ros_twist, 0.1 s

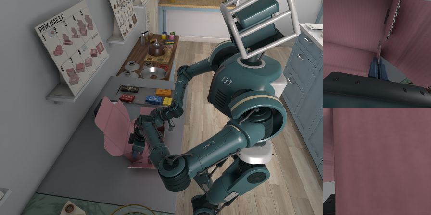R 467 -121 50, 84 -8 -54, 9 100 0, 66. L 482 107 66, 28 1 -96, -1 100 0, 2. Base. Camera 338 769 869, 2 -78 -62, -100 -3 0

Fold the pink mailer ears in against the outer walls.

right_twist: {linear: {x: 0.000, y: 0.027, z: -0.008}, angular: {x: -0.01, y: 0.17, z: 0.35}}
right_gripper: {position: 0.026}
left_twist: {linear: {x: -0.026, y: 0.000, z: -0.012}, angular: {x: -0.07, y: -0.53, z: 0.00}}
left_gripper: {position: 0.000}
cmd_vel: {linear: {x: 0.000, y: 0.000}, angular: {z: 0.00}}
